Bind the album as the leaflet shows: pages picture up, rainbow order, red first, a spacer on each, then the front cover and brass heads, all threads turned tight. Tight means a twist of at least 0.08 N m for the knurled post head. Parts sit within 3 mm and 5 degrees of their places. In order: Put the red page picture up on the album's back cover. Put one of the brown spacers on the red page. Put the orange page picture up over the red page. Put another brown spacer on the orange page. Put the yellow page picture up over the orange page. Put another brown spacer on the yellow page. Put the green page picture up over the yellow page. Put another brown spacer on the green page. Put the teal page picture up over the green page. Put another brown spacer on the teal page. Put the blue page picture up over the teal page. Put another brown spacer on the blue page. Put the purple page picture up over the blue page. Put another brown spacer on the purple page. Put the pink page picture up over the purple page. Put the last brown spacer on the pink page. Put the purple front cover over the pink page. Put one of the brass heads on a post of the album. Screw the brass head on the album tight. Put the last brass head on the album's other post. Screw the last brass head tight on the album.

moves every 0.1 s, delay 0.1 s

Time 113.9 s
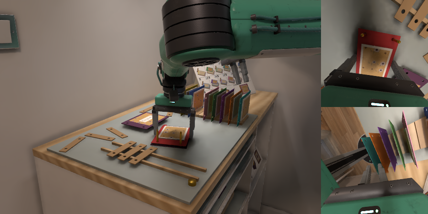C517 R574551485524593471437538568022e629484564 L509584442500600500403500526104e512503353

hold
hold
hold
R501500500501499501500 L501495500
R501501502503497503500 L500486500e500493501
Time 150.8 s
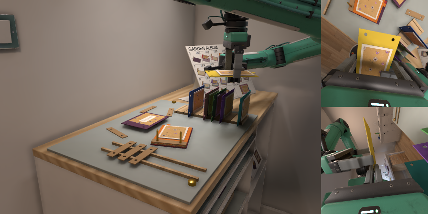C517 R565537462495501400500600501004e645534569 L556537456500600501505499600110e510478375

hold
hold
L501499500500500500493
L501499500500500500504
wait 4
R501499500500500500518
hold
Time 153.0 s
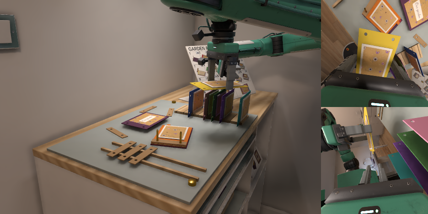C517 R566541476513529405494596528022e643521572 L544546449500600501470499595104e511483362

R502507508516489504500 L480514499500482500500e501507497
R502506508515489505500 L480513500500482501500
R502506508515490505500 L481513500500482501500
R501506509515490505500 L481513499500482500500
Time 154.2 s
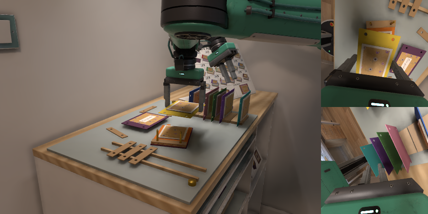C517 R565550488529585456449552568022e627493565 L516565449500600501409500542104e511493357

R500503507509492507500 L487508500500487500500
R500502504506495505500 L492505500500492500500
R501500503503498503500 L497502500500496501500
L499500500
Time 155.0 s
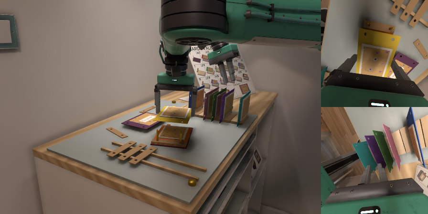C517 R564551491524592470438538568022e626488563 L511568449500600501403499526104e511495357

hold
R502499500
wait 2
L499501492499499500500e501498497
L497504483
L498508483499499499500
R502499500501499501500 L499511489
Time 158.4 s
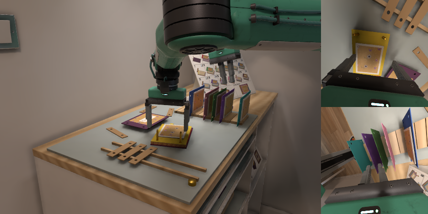C517 R563552494516597482428524565022e626485563 L502578444501600499406501533110e512498354

R498505509510491511500 L457499505500517500500
R498502508509491511500 L457498506500517501500
R499502507507493508500 L457497506501517501500
R500501505505495505500 L457497506501516501500e495502521
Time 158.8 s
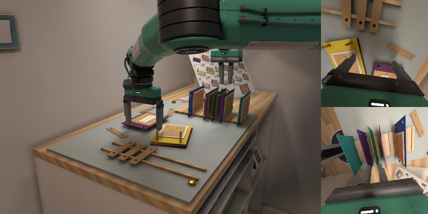C517 R562554497502600497417503556022e627480562 L482577447501600499417501556110e510498360

R500500502503497503500 L459498505500515501500e495502523
L463497505500514501500e496502522
R501499500500500501500 L472498504500511501500
R502499500 L483498502500507501500
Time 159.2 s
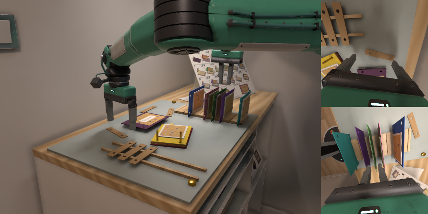C517 R561555498499600501416498553022e628480562 L464577449500600500432501573110e508499368

L492499501500504501500
L497498501
hold
L501498500500500500500
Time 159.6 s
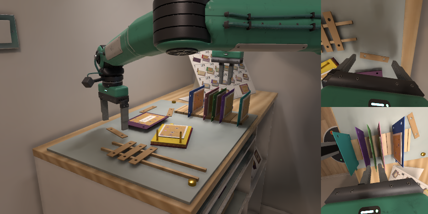C517 R561555498498600501416498554022e628480562 L461577450500600500436500577110e508500372

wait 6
L501498500
hold
L502498500
L502498500
hold
R501500500 L502499500
R501506501 L503503502
R501513501 L504509503500501501500
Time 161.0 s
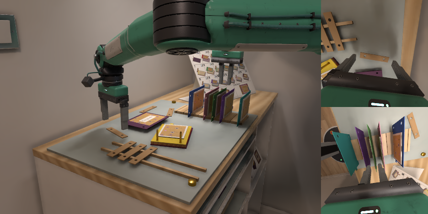C517 R561555498498600501416498554022e628480562 L461576450500600500436500577110e508500371

R501519501 L504513503
R501522501e495511499 L503515502
R502519500e496508499 L502512501
R502512500 L502507500
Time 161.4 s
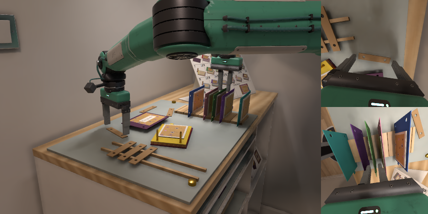C517 R561563498498600501416498554022e626484562 L462582451499600500436500577110e507502373

R502505500
L502500500
hold
L501499500
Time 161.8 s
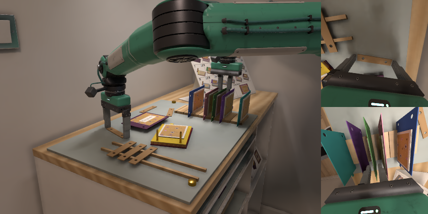C517 R561566498498600501416498553022e626485562 L462584451499600500436500577110e507503373

R501499500500500500478 L501499500500500500489
hold
hold
hold
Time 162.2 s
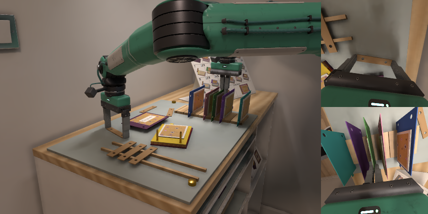C517 R561566498498600501416498553004e626485562 L462585451499600500436500577105e507503373

R502498500 L502497500500500500493
R502490500 L501490500500500500504
R501480500 L503483499500499500500
R501465500e501495499 L515480495500495500500e502489490
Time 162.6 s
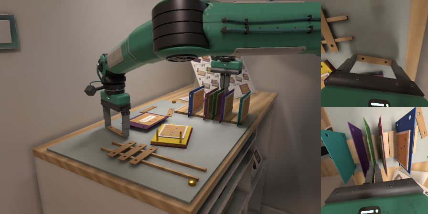C517 R561563498498600501416498553004e626484562 L462582451500600500436500577104e507503373

R502453500e507477498 L528480490500490500500e503488480
R503448500 L537484486500486500500e505492475
R502449498500501500500 L542488483500484500500e507495471
R503463495497504496500 L543489484500483499500e508493472
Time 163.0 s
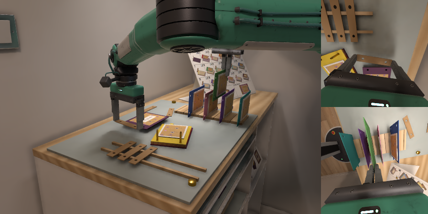C517 R561543498498600501416498554004e629474562 L474575446499600500424499565104e509498363

R504478492493506492500 L544490484500483499500
R504489490491508490500 L544490484500483499500
R505493488490510489500 L543490484500483499500
R505495488491509490500 L540490485500484499500
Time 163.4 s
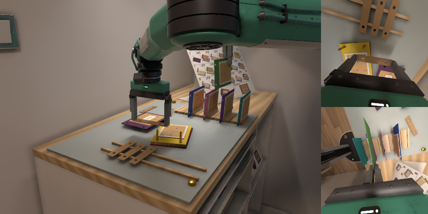C517 R562535494510599490422514562004e629472560 L492571438499600500410499544104e513496350

R505495489492508491500 L535491487500486499500
R504497492494506493500 L525494491500491499500e505497490
R502498496496503496500 L515496495500495500500
R502499499 L508498498499497500500
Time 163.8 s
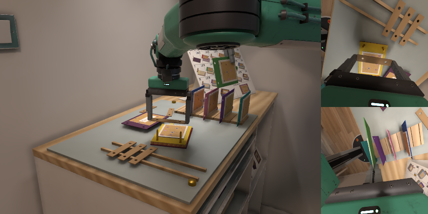C517 R564533490520596478432530567004e627475560 L505568433500600501404500528104e517496342

R502499500 L504498499
R502499500500501500500
hold
hold
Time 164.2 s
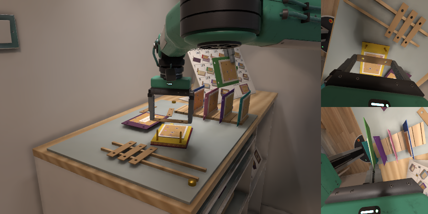C517 R564533490521595477433531567004e627476560 L506568432500600500403500526104e517495341

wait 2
L500501492501500500500
L498503484
L498507484
L498510489
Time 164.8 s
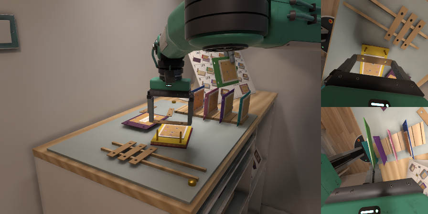C517 R564533490521595477433531567004e627476560 L505569429500600501403500526104e519496337

L499511494500500500500
L501511498
L502513500
L502516500
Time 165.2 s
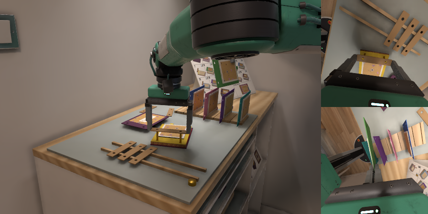C517 R564533490521595477433531567004e627476560 L504574426500600501403500526104e520498335

L501516500
L501513500
L501507500
hold
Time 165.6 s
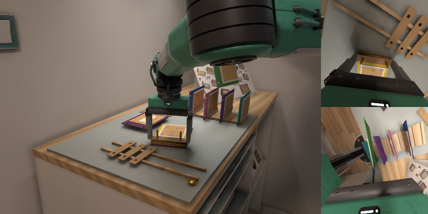C517 R564533490521595477433531567004e627476560 L504581426501600501403500526104e519500337

hold
hold
L501499500500500500510
hold
hold
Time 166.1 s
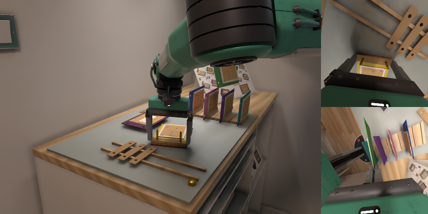C517 R564533490521595477433531567004e627476560 L504581426500600501403500526110e519500337

hold
R502499498499501499500
R502498496497502498500
R503497493494505495500 L502494501
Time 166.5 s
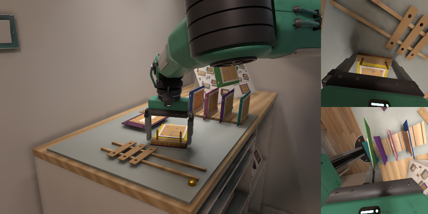C517 R564533489521595476434532568004e627476560 L504582426500600501403500526110e519500337

R504497490490508492500 L502485501
R505498487488509491500 L501476500e501491499
R505498486487510491500 L501468500
R504498485487510491500 L504463502500503500500
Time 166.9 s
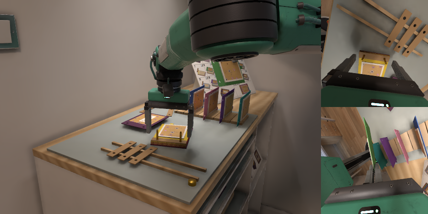C517 R565532484528587459447550569004e626480561 L504574426500600501403500526110e520499336

R504499486487509492500 L508462504500507500500
R503500486487510493500 L511462507500511500500
R503500486486510493500 L515462509500515500500
R503500487486510493500 L517462510500518500500e497486509
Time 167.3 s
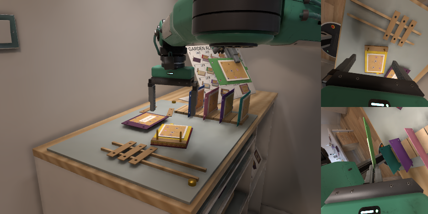C517 R566532478530573439464568564004e627489564 L508558428500600502407499538110e520495335

R503501487485510493500 L518461511500519500500
R502501487485510494500 L519463511499518500500
R501501488485510495500 L521466512499518499500
R501501489485510496500e510526506 L523468514500518499500
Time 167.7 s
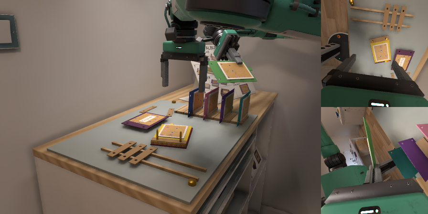C517 R566533472526554420480584551004e630500567 L515542432500600501422500562110e519489338

R502503489485510496500e510526505 L525470515500518500500
R502503489485510497500 L527472516500518500500
R501503490485510497500 L528475517500518500500
R500503491484510498500 L530477519500518500500e494482525
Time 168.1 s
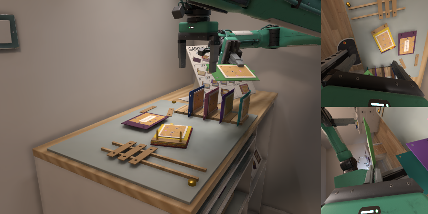C517 R566534467515533407492594532004e636511570 L526529439501600501442500581110e517483345

R500504491484510498500 L532479519500518500500
R500503492485509498500 L532482520500518500500
R501503492487509498500 L532489519500518500500
R501503494489507498500 L531499518500518500500
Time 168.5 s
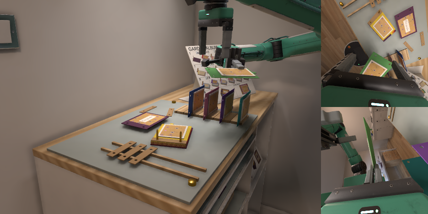C517 R565536463502510401498599510004e642526570 L539521447500600500467500594110e515476356

R501501496492505499500 L529509517500518500500e494496528
R501500498496503500500 L527517516501517500500e495498527
L525521514500516500500
L520518511500513499500
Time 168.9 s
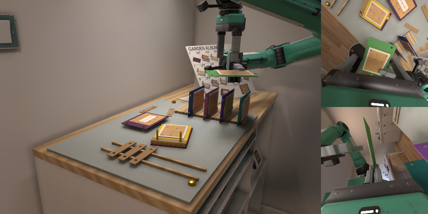C517 R565537462495501400500600501004e646535569 L552526454500600500493500600110e513473368

L513512507501508499500
R501499499 L507506503501504500500
L504502501
R501499499
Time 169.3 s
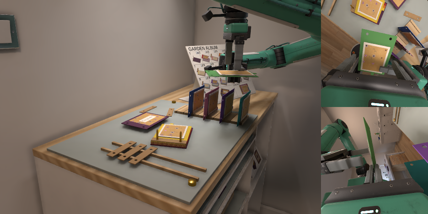C517 R565537462495501400500600501004e646535569 L556531457500600500504500600110e511475375

L501499500500500500500
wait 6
R501499499
hold
hold
hold
L501504499501501501500
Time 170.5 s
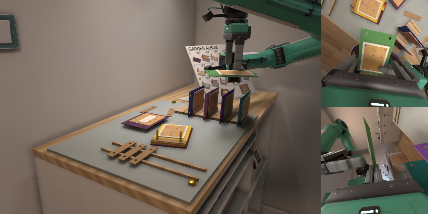C517 R565537462495501400500600501004e646535569 L556531457500600500504500600110e511475375

L501508499
L502510499501501501500
L502509499
L501508499
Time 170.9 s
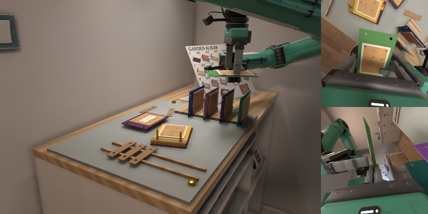C517 R565537462495501400500600501004e646535569 L557535457499600502506498600110e511477375

L501507500
hold
hold
hold
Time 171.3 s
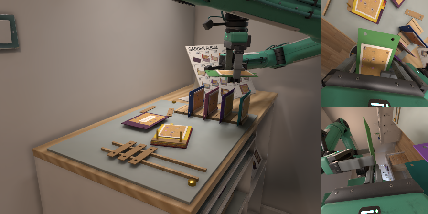C517 R565537462495501400500600501004e646535569 L556538457499600502506498600110e510478375

L501499500500500500489
hold
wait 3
L501499500500500500493
L501499500500500500504
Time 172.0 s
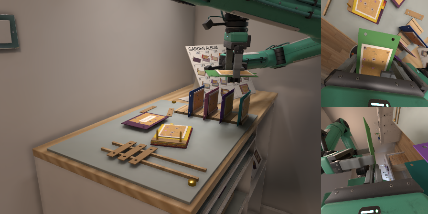C517 R565537462495501400500600501004e646535569 L556538457499600501506499600104e510478375

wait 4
R501500499500499500518
hold
R501499499500500500500
hold
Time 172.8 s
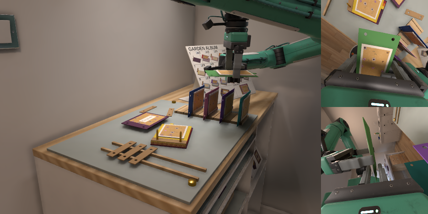C517 R565537462496501400500600501022e645535569 L556538457499600501506499600104e510478376

R502499505 L502499494
R502499515 L501499486
R503500522502499500500 L497502482500497500500
R505502524505496501500 L491506483500491500500
